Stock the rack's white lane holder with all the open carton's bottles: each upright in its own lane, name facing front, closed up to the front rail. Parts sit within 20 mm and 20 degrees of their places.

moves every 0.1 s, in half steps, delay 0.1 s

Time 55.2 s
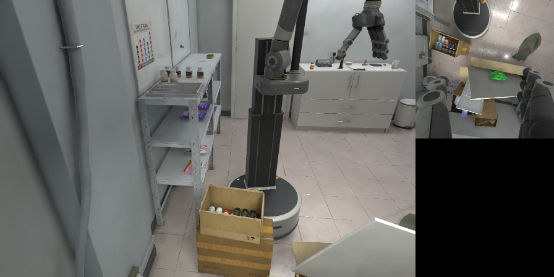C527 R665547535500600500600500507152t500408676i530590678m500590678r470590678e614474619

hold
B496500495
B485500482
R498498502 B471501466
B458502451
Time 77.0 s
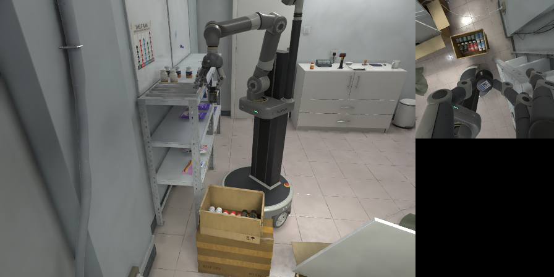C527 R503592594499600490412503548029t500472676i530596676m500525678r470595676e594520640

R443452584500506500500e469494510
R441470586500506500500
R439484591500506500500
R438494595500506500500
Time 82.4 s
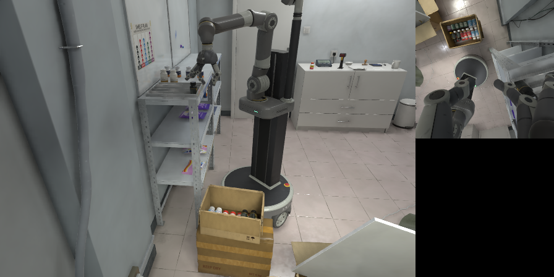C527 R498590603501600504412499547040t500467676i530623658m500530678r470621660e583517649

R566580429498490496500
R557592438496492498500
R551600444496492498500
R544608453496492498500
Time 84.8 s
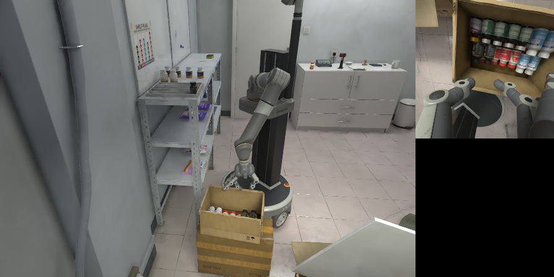C527 R550739549510600501401510511040t500467676i530625657m500530678r470621660e588583574

R500588496e477570484
R498584498e477568488
R498582498e477572490
R498570498e480560494
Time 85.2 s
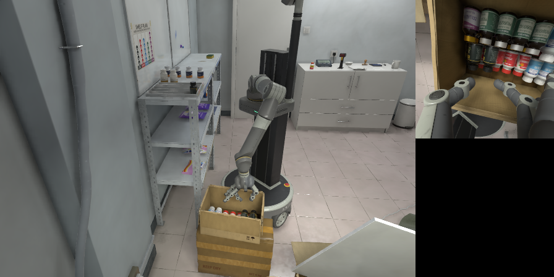C527 R551759548510600500401510510040t500467676i530625657m500530678r470621660e584600570

R500556500e488548497
R498530498
hold
hold
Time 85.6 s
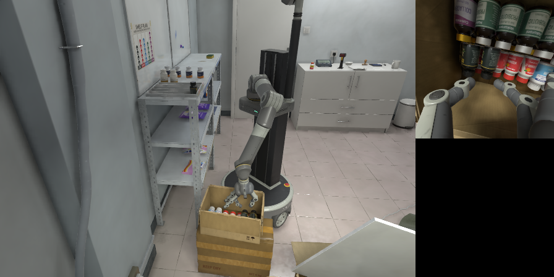C527 R551769548510600500401510510040t500467676i530625657m500530678r470621660e582611569

hold
R500522500
R498542500
R496548502
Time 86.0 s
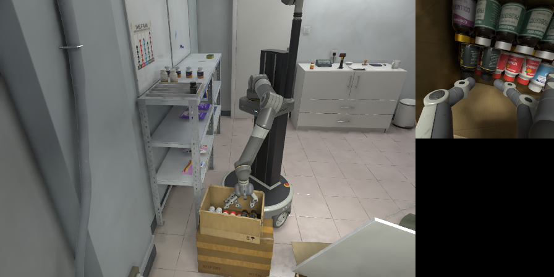C527 R551772548510600499401510510040t500467676i530625657m500530678r470621660e581613569

R494540502
R494530502
R494522500
R494518502
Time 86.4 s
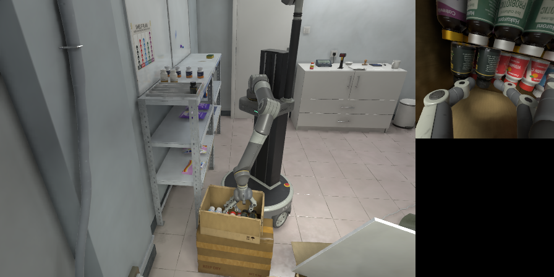C527 R549780548510600500401510510039t500467676i530625657m500530678r470621660e579621569

R492516501
R490514503
R490512503
hold
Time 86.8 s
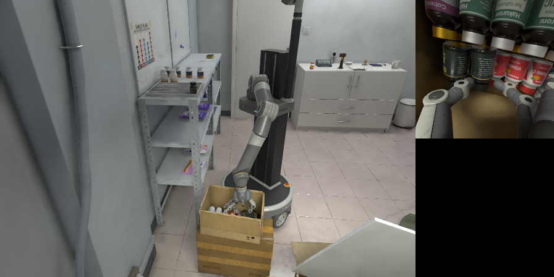C527 R548783548510600499401510510041t500466676i530625657m500530678r470621660e577625570

Rt500503500m500501500
R496502498
Rt500504500
hold
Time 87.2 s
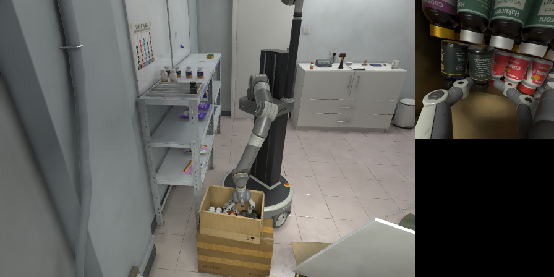C527 R548784548510600499401510510042t500465676i530625657m500530678r470621660e577625570

Rt500505499
Rt500505499
Rt500505499
Rt500505499
Rt500506499m500501501
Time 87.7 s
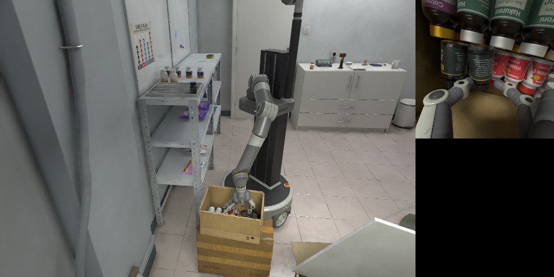C527 R548784548510600499401510510041t500466676i530625657m500530678r470621660e577625570

R498502498500498500500
R500502496500496500500
R500502494498494500500
R503502492498492500500
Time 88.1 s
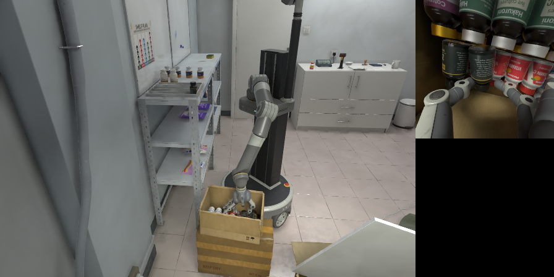C527 R548784548510600500401510508041t500467676i530625657m500531678r470621660e577625570

Rt500505499
Rm500499500
hold
Rt500503499
Rm500497500r500503497
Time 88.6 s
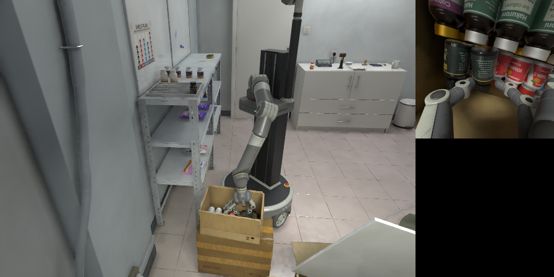C527 R548784548510600499401510505040t500469676i530625657m500532678r470621660e577625570

Rt500501500m500494500
hold
Rt500501500
Rt500501500m500494500
Rm500493500
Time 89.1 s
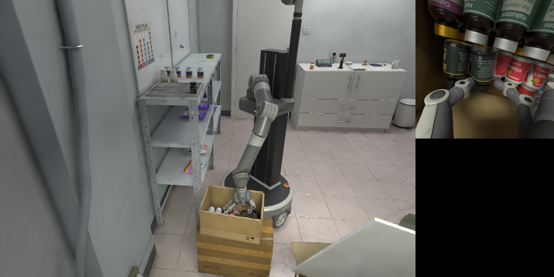C527 R548784548510600499401510505039t500468676i530625657m500530679r470620661e577625570

Rm500493499
Rm500494499
Rm500494500
Rt500502499m500499499
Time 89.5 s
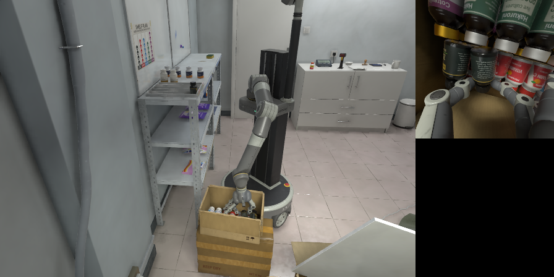C527 R548784547510600499401510505032t500468676i530625657m500523678r470620661e576625570

Rt500504499i500497503m500496499r500502498
Ri500494505r500499500
Ri500494505r500499501
R502486502502500502500r500499500
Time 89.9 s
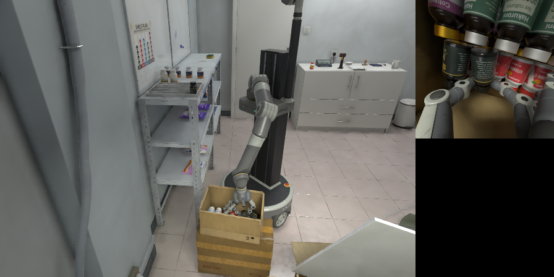C527 R548784547510599499401510505031t500468676i530622659m500522678r470618662e576625570

R502464504504500502500i500495504r500501499e524470496
R500448502512500505500i500494504e550472496
R500444496521498508500m500496498r500495503e574490500
R501436486525498508500e580496504
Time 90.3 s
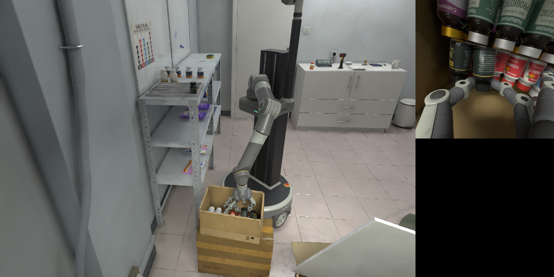C527 R548777548508600503400508506031t500468676i530615665m500522678r470617663e582621569

R502426478525498510500i500497502
R500420476519498508500r500498502
R500418474512498505500
R497412482500500504500
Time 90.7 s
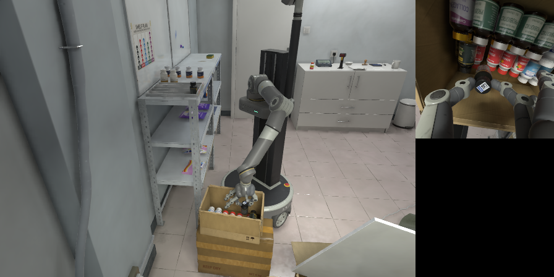C527 R548762544502598519400501505031t500468676i530611667m500522678r470612667e596617570

R498406494488500503500
R502406502482500501500e515392513
R502408504480500500500e507392519
R500424502482500501500r500501499e500408520
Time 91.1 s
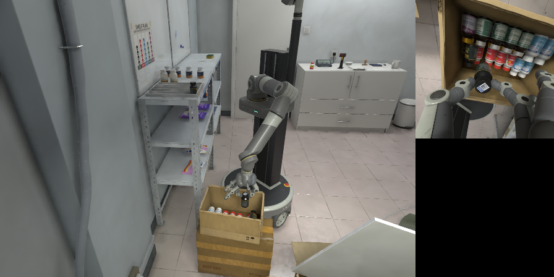C527 R548742542500599512400499505031t500468676i530610668m500522678r470611668e600598572

R500440502486500501500e495432518
R500466502492500499500e497460512
Rr500499500
hold
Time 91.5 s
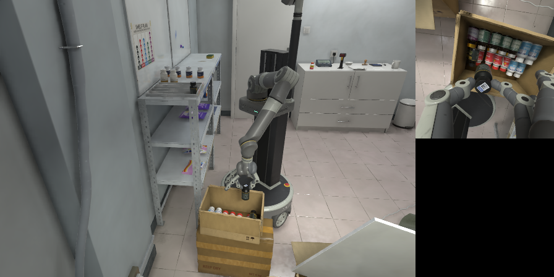C527 R548729542499600500400499505031t500468676i530610668m500522678r470612667e600582576

hold
hold
hold
R493478507500502502500
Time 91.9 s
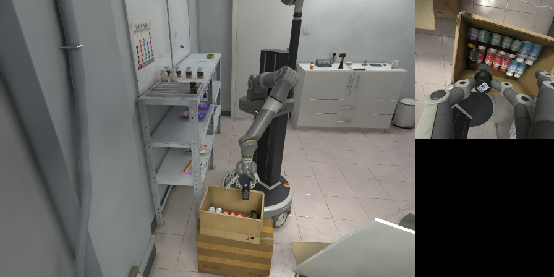C527 R548729542500600500400500505031t500468676i530610668m500522678r470610668e600582576

R487456515500504502500t500506499i500499501m500492498r500499501
R480434520500506502500t500508498i500494504m500489497r500494504
R474420526500506504500i500492505r500492505
R472408530502508506500t500508498i500492504m500488496r500492505
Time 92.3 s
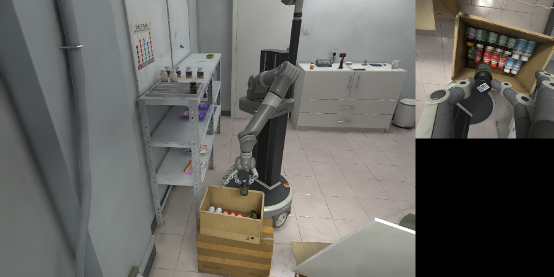C527 R546720545498600500400498508030t500469676i530609669m500522678r470609669e600575579

R471402534502510506500i500494503r500492504e521438540
R469402534502510504500i500494503r500493504e519440542
R467400533502508504500i500494503r500494503e517442543
R467398532502508506500
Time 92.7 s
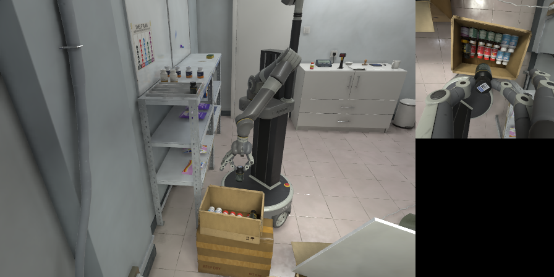C527 R539699552494600500401494515029t500469676i530600674m500522678r470599674e603560587

R469400532502510506500
R469400534502510504500
R469400534502508504500
R469400534500508502500
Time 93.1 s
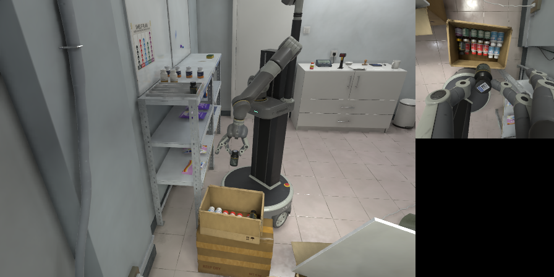C527 R532677559490600500403491522029t500469676i530596676m500522678r470596676e606547599

R469400534500510500500e500456550
R467400533500510498500e496460550
R467400533498508496500e488458553
R467398533498508494500
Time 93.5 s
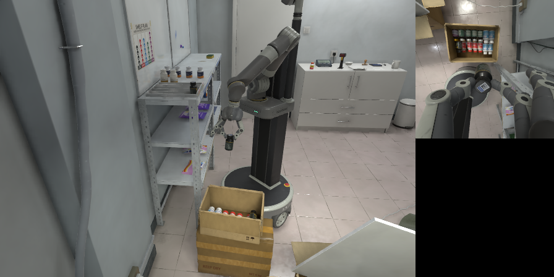C527 R525655566490599499405491529029t500469676i530596676m500522678r470596676e605536611

R467398535499510492500
R467398533499510492500
R467400533499508492500
R467398533499508492500
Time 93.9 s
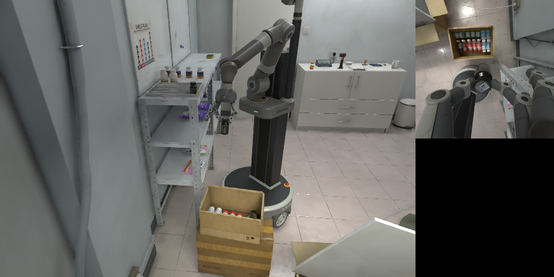C527 R520636573494600497406496535029t500469676i530596676m500522678r470596676e600527624

R465400535498510494500
R463402539498510494500
R458406545500508494500
R452410550500508496500
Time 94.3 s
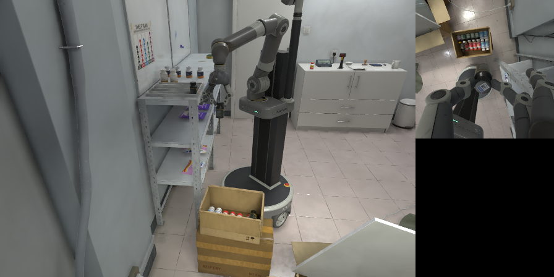C527 R511612582499600494409502542029t500469676i530596676m500522678r470596676e595522635

R450414554500510496500
R449418556500510498500
R445422558500508498500
R443426562500508498500
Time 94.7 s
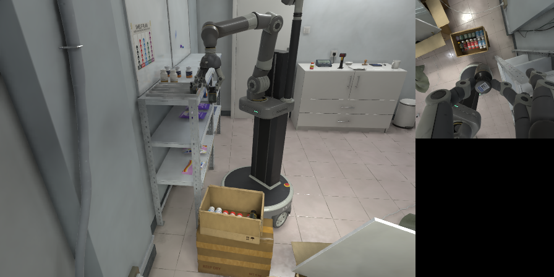C527 R501593593501600493412504548029t500469676i530595676m500522678r470596676e589519642

R443432562500508498500
R452448552500508500500e455494539
R460462543500506500500e466496525
R467468535500504498500e478502494
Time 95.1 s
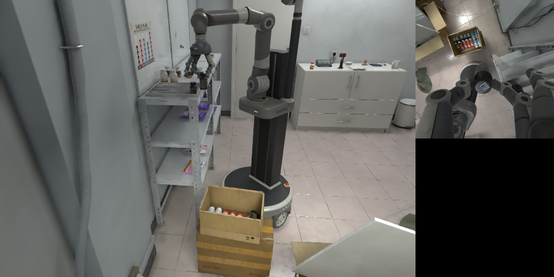C527 R489579606502600492416505553029t500469676i530596676m500522678r470596676e579517649

R465472535500504498500e482506474
R461476541500506500500e478508468
R456478547500506500500
R456480549498506500500
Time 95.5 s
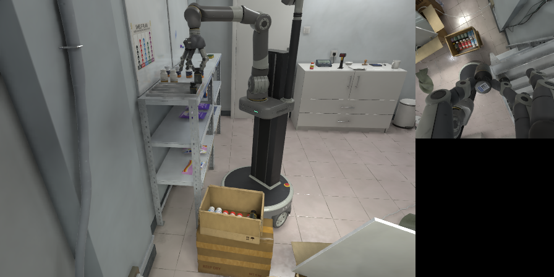C527 R481573615502600492418506557029t500469676i530595676m500522678r470596676e574518646

R450486552498506500500
R445490560500506500500e449520458
R443498564500506500500e443524455
R443504564500506500500e440522471
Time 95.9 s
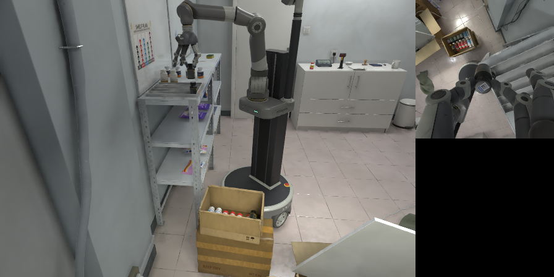C527 R472569625502600491420507560029t500469676i530595676m500522678r470596676e565521638

R449510558500506500500
R462514547
R478514528
R491506509
